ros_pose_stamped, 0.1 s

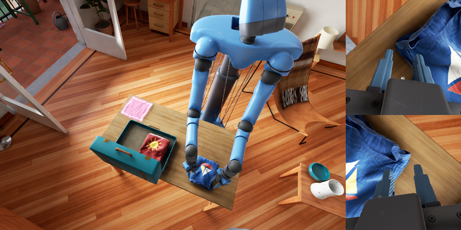R 671 -134 81, 34 17 -93, 62 -78 8, 34. L 698 27 83, 32 -29 -90, -84 -52 -14, 34. Base. Camera 998 -238 1310, -52 -8 -85, -22 97 4
right_pose: {position: {x: 0.6705, y: -0.1344, z: 0.0815}, orientation: {x: -0.924, y: -0.330, z: -0.192, w: 0.025}}
right_gripper: {position: 0.0339}
left_pose: {position: {x: 0.6978, y: 0.0267, z: 0.0826}, orientation: {x: 0.844, y: -0.488, z: 0.217, w: 0.045}}
left_gripper: {position: 0.0336}
base: {forward: 0.0000, left: 0.0000, turn_left: 0.000}

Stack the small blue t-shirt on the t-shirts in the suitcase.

right_pose: {position: {x: 0.6658, y: -0.1344, z: 0.0791}, orientation: {x: -0.946, y: -0.260, z: -0.189, w: 0.041}}
left_pose: {position: {x: 0.6923, y: 0.0274, z: 0.0802}, orientation: {x: 0.879, y: -0.421, z: 0.215, w: 0.064}}
base: {forward: -0.0001, left: 0.0000, turn_left: 0.000}
